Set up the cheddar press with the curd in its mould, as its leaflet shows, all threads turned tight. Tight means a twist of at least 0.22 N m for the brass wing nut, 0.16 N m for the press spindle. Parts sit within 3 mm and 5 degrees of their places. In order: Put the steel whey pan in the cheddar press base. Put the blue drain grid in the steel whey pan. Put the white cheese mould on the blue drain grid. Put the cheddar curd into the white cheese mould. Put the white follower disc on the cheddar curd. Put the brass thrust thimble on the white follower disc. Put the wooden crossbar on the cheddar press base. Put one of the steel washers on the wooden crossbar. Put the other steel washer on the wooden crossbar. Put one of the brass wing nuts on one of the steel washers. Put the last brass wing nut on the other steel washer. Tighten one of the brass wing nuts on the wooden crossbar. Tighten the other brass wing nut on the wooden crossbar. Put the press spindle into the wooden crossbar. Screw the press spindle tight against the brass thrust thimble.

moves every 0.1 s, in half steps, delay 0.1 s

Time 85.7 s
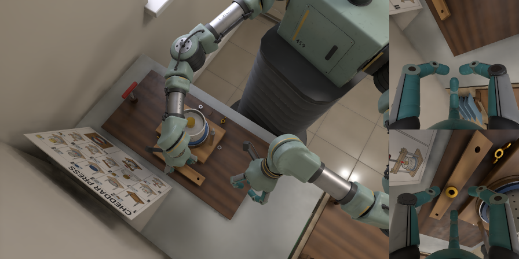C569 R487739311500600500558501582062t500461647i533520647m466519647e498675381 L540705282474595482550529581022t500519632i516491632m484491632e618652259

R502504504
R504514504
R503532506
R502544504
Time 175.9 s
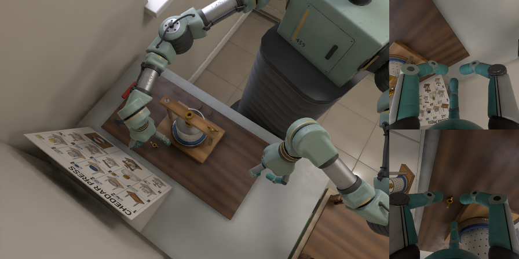C569 R457741333500600500568500573072t500470633i518511633m429541647e488672396 L554705293476596484574508433024t500520632i518489632m483490632e620666259

R519496494498488500500t500501500
R517498493498488500500
R516498495500488500500
R516498495500490500500t500497505i497498499m504497502
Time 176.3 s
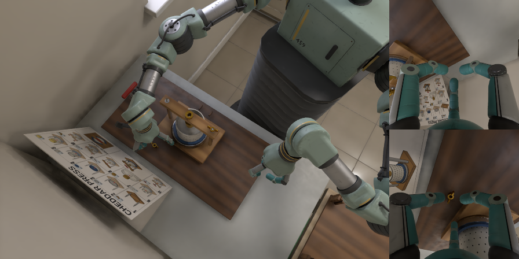C569 R460741331500600499562501578071t500472633i518511633m429541647e488672396 L554705293476596484574508433024t500520632i518489632m483490632e620666259

R516498495500490500500t500491506i500499500m503498500
R514502497500492500500t500498500m510494500
R512506497500492500500t500504496i501501500
R510506499500494500500i501501500m508495499
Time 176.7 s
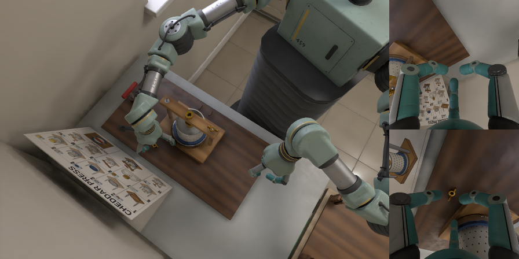C569 R462742330500600500557500582067t500468636i517509632m436537647e489672396 L554705293476596484574508433024t500520632i518489632m483490632e620666259

R508506499m509495499
R506506501500496500500m509495499
R506506501t500498502m510494500
R504506502t500491507m511494500
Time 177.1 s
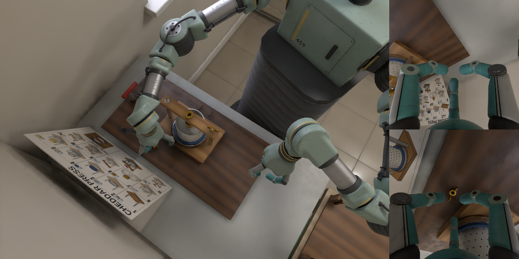C569 R463743329500600500555500584056t500473633i518510633m447531646e489673395 L554705293476596484574508433024t500520632i518489632m483490632e620666259

R504504502t500489507m511494500
R502502502m511494500
Rm510494496
Rm510494491
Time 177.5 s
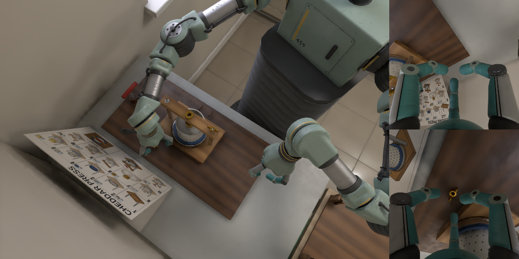C569 R463744329500600500555500584054t500462640i518510633m459524646e490674395 L554705293476596484574508433024t500520632i518489632m483490632e620666259

Rm511493487
Rm510494490
Rm510494494
Rm509495498
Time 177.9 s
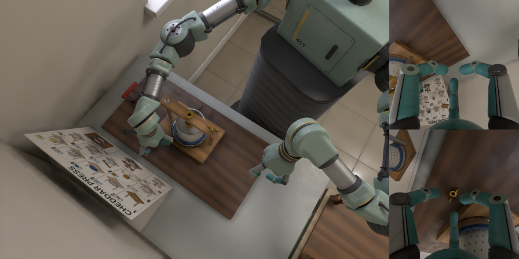C569 R463744329500600500555500584044t500462640i518510633m473516634e490674394 L554705293476596484574508433024t500520632i518489632m483490632e620666259

Rm505497499
Rm505497500
Rt500504497i498499499m501499499
Rt500509493i495497498m504498498
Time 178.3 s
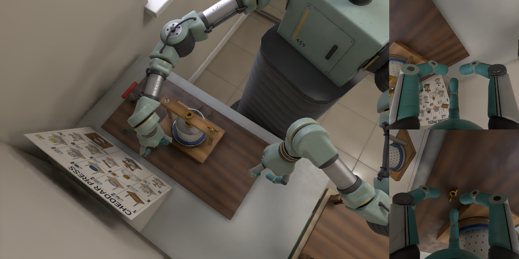C569 R463744329500600500555500584039t500462640i518510633m480511633e490674394 L554705293476596484574508433024t500520632i518489632m483490632e620666259

Rt500511493i500500501m502499500
Rt500514495i501501501
Rt500503498i502501501m501499501
Rt500501498i498499498m504498498
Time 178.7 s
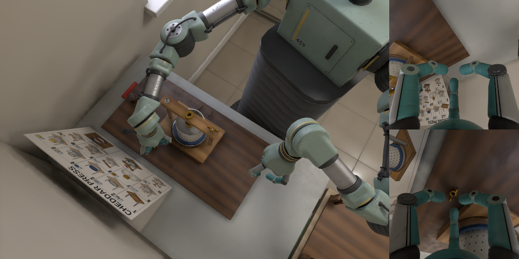C569 R463744329500600500555500584027t500476633i517510633m482510632e490674394 L554705293476596484574508433024t500520632i518489632m483490632e620666259

R502500504t500504500i501500500m500500501
R500506502t500503499i498499499m502499499
R500518502t500502501i502501501m498501501
R500532502t500502500
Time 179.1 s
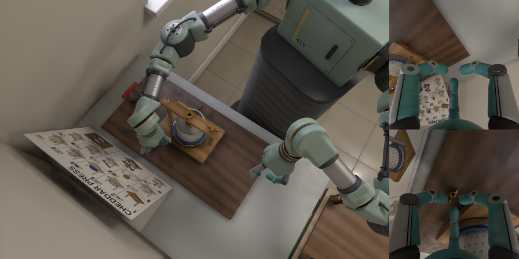C569 R463745329500600500555500584023t500478632i516509632m484509632e490674394 L554705293476596484574508433024t500520632i518489632m483490632e620666259

R502538502
R502534504t500502500
R502522502
hold
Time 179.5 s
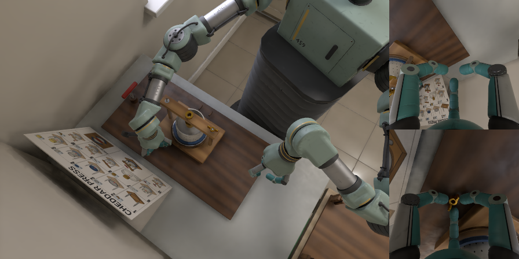C569 R463752329500600500555500584025t500479632i517510632m482510632e492677393 L554706293476596484574508433024t500520632i518489632m483490632e620666259

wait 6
R502496504
hold
hold
Rt500505500i496498500m504498500
hold
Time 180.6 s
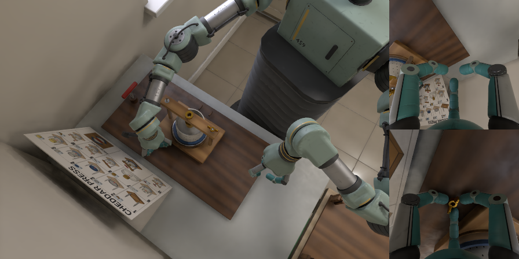C569 R463753329500600500555500584024t500480632i518510632m482510632e492678392 L554705293476596484574508433024t500520632i518489632m483490632e620666259

Ri496498500m504498500
Rt500504500i496497500m504498500
Rt500499500i496497500m504497500
Ri496497500m500499500
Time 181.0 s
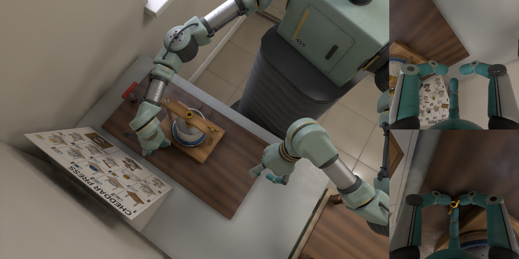C569 R463753329500600500555500584015t500485633i513508633m487508633e492678392 L554705293476596484574508433024t500520632i518489632m483490632e620666259

Rt500501499i498499498m502498498
Rt500505497i497498496m504498496
Rt500507496i495497495m507496495
Rm506496496
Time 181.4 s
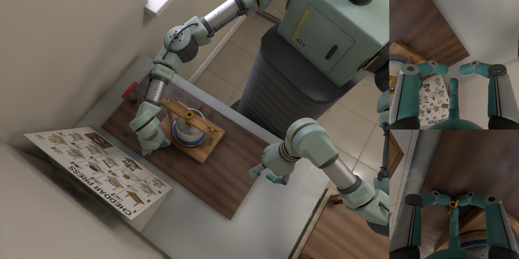C569 R463753329500600500555500584012t500484632i511507632m488507632e492678392 L554705293476596484574508433024t500520632i518489632m483490632e620666259

hold
hold
R502484504m505495497
R502468504
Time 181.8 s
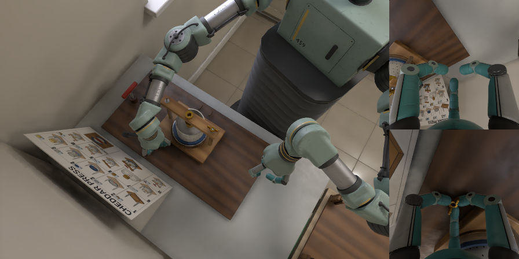C569 R463753329500600500555500584011t500485632i511507631m489507631e492678392 L554705293476596484574508433024t500520632i518489632m483490632e620666259

R503436506
R507408511e478460520
R510378521
R517364534
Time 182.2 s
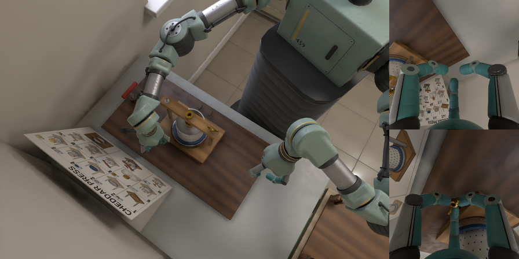C569 R463741330500600500555500584011t500485632i511507631m489507632e489674395 L554706293476596484574508433024t500520632i518489632m483490632e620666259

R528360553
R536368567
R545380584i496496497m504495496
R548394594
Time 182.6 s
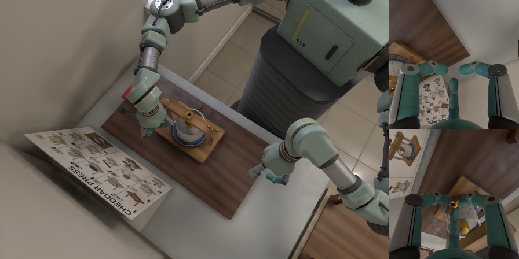C569 R468718339499600499555501584011t500485632i511507631m489507632e482661407 L554705293476596484574508433024t500520632i518489632m483490632e621666259

R550414595
R547432586
R535464563
R523488538
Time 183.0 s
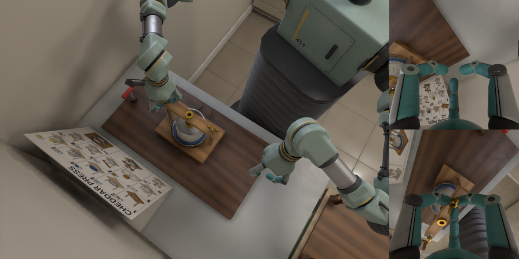C569 R476703354499600499555501584011t500485632i511506631m489507631e478652424 L554705293476596484574508433024t500520632i518489632m483490632e621666259

R511504517
R505504506 L502498500
hold
hold
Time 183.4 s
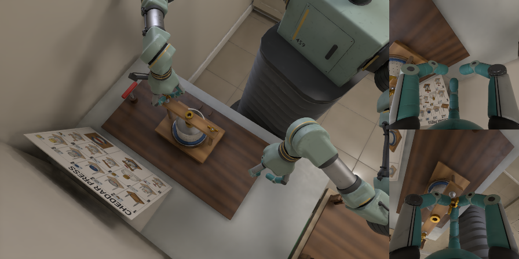C569 R478704358500600500555500584011t500485632i511506631m489507631e478652428 L554706293476596484574508433024t500520632i518489632m483490632e620666260

hold
Ri497496498m504494496
hold
R502498500
R502498498
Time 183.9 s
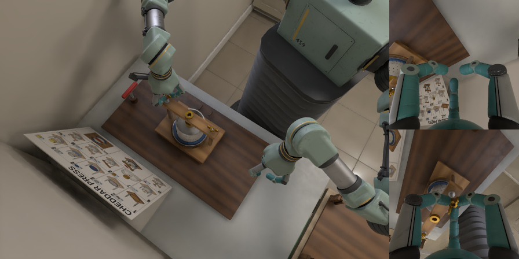C569 R478704358500600500555500584011t500485632i511506632m489506631e478652428 L554705293476596484574508433024t500520632i518489632m483490632e621666259

hold
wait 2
R502498502
R500502502496500502500
R500504500494500501500
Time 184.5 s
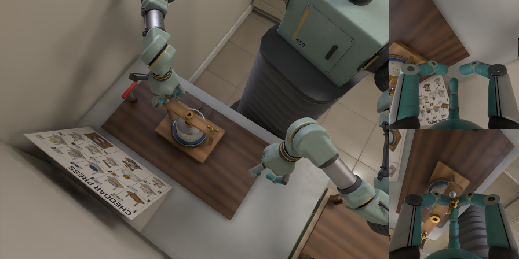C569 R478704357500600500555500584011t500485632i511506632m489506631e478652428 L554705293476596484574508433024t500520632i518489632m483490632e621666259

R500506500494500503500
R502508500
R502510500498500502500
R502510502
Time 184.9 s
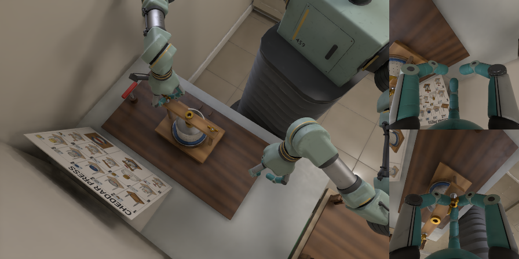C569 R478705357498600497555504584011t500485632i511506632m489506631e478654429 L554705293476596484574508433024t500520632i518489632m483490632e621666259

R502508502
R502506502
R502506500
R502508500t500506497m503494497
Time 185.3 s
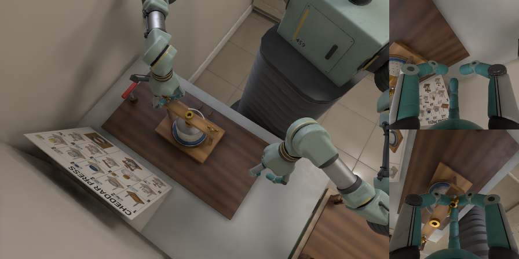C569 R478707357498600496555504584011t500485632i511506632m489506631e478655430 L554705293476596484574508433024t500520632i518489632m483490632e621666259

R502510502
R502508502
R502504502
hold
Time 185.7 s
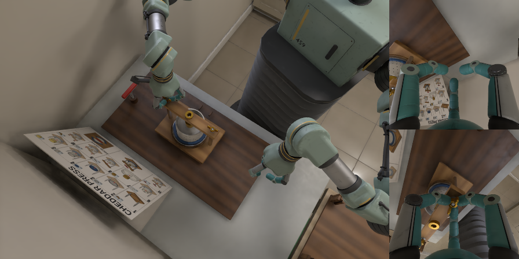C569 R478709357498600496555504584011t500485632i511506631m488506632e478656430 L554705293476596484574508433024t500520632i518489632m483490632e621666259

hold
Rt500503498i499498499m502497498
Rt500500501i499500500m501500500
Rt500498500i501501500m499501500
Rt500497500i503501500m497501500
Rt500496500i504502500m496501500
Ri504502500m496501500
Rt500499500i503501500m497501500
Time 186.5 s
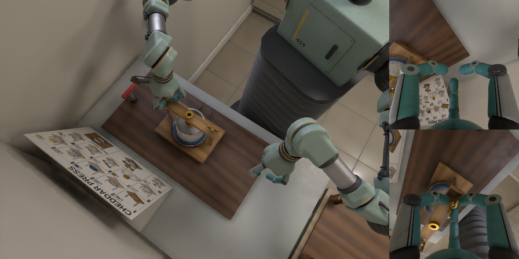C569 R478709357498600496555504584017t500481632i513508632m486508632e478656430 L554705293476596484574508433024t500520632i518489632m483490632e621666259

hold
hold
Ri501501500
Rt500499500i502501501m499501501
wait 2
R502482502t500501500m500501500 L493496509500502500500
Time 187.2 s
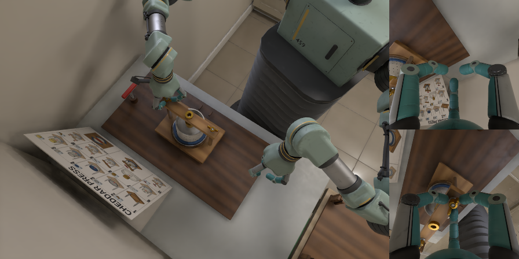C569 R478709357498600496555504584024t500480632i517509632m482509632e478656430 L554705293476596484574508433024t500520632i518489632m483490632e621666259

R502464502500496500500t500501500 L480492520500504500500
R502436502500476500500e499462492 L458488543502510500500
R500422504502448502500e499448492 L436482563502514498500e414480519
R500432504502416502500 L417480581504520498500e389474535
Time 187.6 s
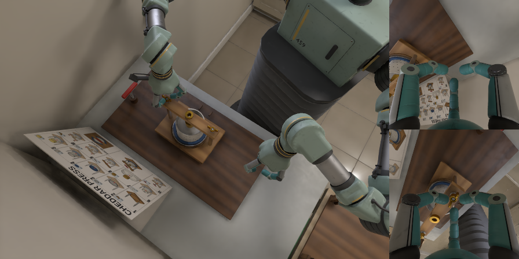C569 R478703357499600496548504588023t500480632i517510632m483510632e478653430 L549704297476596486572508431024t500520632i518489632m483490632e616665260

R499458506504394502500 L404476592504522498500e378468544
R499482506504380502500 L399476596504522496500e377480554
R499494506504376502500 L402478592504522496500
R500496504502374500500 L410480587505520492500
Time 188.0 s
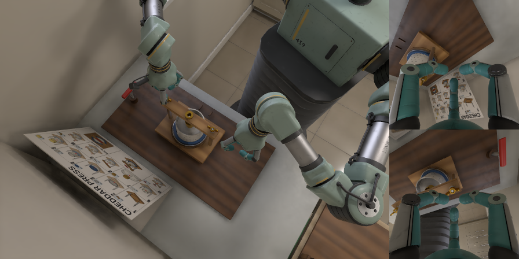C569 R477696358499600498477502597023t500480632i517509632m483510632e478643430 L530700315477597492561508421024t500520632i518489632m483490632e590660270

R500496504502374500500 L419486577507518487500
R502498504502374500500 L441498555508514477500
R502500504502376502500 L463508533509508467500
R502508504502384500500 L487512513507504468500
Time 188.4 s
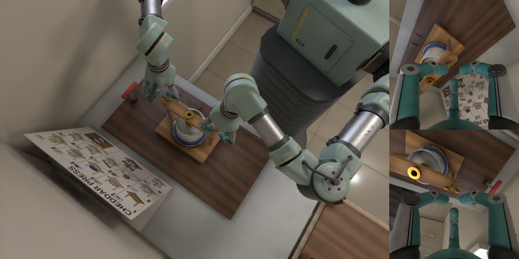C569 R477696359500600499421501561023t500480632i517509632m483510632e479640430 L519700326486599497555505417024t500520632i518489632m483490632e578657279

R502516502502396500500 L498512504506502476500
R502526502502426500500 L502520498503500488500
R504534500500456500500 L504528498
R504540500500482500500 L504530500
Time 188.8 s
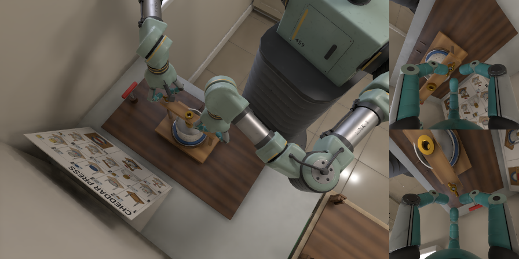C569 R476699359500600500400500508023t500480632i517509632m483510632e479638430 L518703327500600500554500416024t500520632i518489632m483490632e572656284

R502538500 L504522500
R502532500 L502512500
R504522500
R504512500
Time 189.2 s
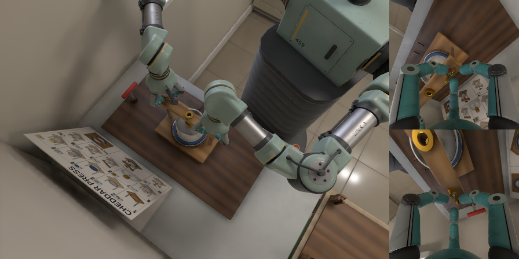C569 R476706359500600500400500503023t500480632i517509632m483510632e478641430 L518707327500600500555500416024t500520632i518489632m483490632e572659284

L504498500
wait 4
L504498498
R504496498
L506498499
